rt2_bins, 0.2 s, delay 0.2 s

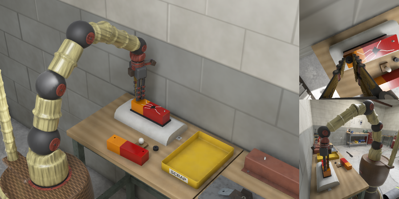R 644 126 135, 1 1 -100, -25 -97 -2, 24. Camera -636 -1318 1460, 56 60 -57, 73 -69 0

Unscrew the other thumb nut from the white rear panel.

0 129 129 128 128 128 128 190
